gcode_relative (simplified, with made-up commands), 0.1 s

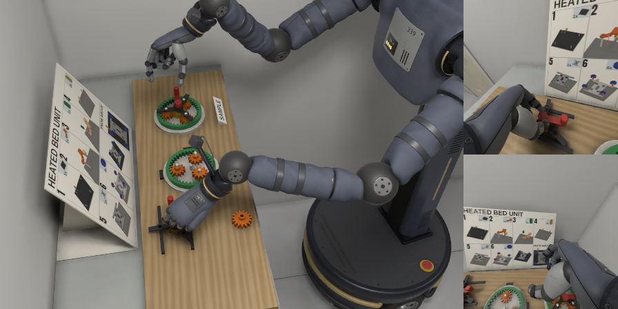R 701 -125 261, 26 39 -89, 83 -55 0, 38, tips 15 10 124, 15 82 126, 6 44 74, -10 40 66, -21 39 59. L 770 144 69, 21 -41 -89, -89 -46 0, 7, tips 15 -31 124, 15 -62 125, 7 -45 63, -10 -42 56, -22 -41 51. Camera 886 908 1096, -22 -64 -73, -94 34 -1

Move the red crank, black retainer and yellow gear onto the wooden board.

T1 G91 G1 X0.0 Y0.0 Z0.0 A0.0 B0.0 C0.0 S37.4
T2 G91 G1 X0.0 Y0.0 Z0.0 A0.0 B0.0 C0.0 S0.0
T2 M100 (thumb) 0.0 7.5 2.0
T2 M100 (index) -1.0 -7.1 2.0
T2 M100 (little) 0.0 0.9 0.0
